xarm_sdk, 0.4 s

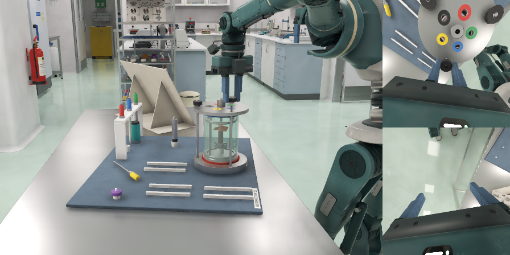R 407 -88 378, 0 0 -100, 0 100 0, 110. L 163 463 244, 0 0 -100, -11 -99 0, 27. Base. Camera -744 1142 474, 83 -49 -27, -51 -86 0
right.set_servo_cartesian([407.3, -88.1, 378.0, -180.0, 0.0, 179.9])
right.set_gripper_position(850)
left.set_servo_cartesian([163.2, 463.4, 244.2, -180.0, 0.1, -6.3])
left.set_gripper_position(205)
base.move(0.0, 0.0, 0.0)

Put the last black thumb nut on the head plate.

right.set_servo_cartesian([407.1, -88.3, 378.0, -180.0, 0.0, 179.9])
left.set_servo_cartesian([163.3, 463.2, 241.0, -179.9, 0.0, -5.9])
left.set_gripper_position(14)
base.move(0.2, -0.1, 0.0)
